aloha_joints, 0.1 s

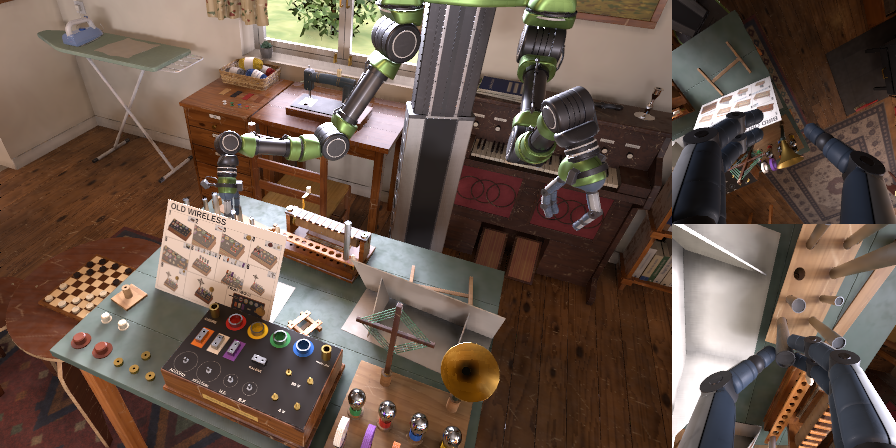R joints 68 26 78 34 -89 116, 328 -723 199, -4 0 -100, -100 -1 4, 12, tips 0 -17 146, 12 12 147, -12 13 147. L joints -14 57 79 -34 -106 -148, 693 124 531, 1 5 -100, 80 60 4, 44, tips 0 31 145, 12 -31 147, -12 -30 147. Torso joints 729. Base. Camera 1479 -376 1133, -77 0 -64, -3 100 3
[-0.251, 0.990, 1.384, -0.591, -1.842, -2.588, 0.35, 0.000, 0.031, 0.145, 0.012, -0.031, 0.147, -0.012, -0.030, 0.147, 1.178, 0.460, 1.356, 0.586, -1.549, 2.019, 0.10, 0.000, -0.017, 0.146, 0.012, 0.012, 0.147, -0.012, 0.013, 0.147, 0.729, 0.000, 0.000, 0.000]

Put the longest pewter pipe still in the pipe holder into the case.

[-0.251, 0.989, 1.385, -0.591, -1.842, -2.588, 0.35, 0.000, 0.031, 0.145, 0.012, -0.030, 0.146, -0.012, -0.030, 0.147, 1.178, 0.460, 1.356, 0.586, -1.549, 2.019, 0.00, 0.000, -0.007, 0.143, 0.012, 0.009, 0.145, -0.012, 0.008, 0.145, 0.729, 0.000, 0.000, 0.000]
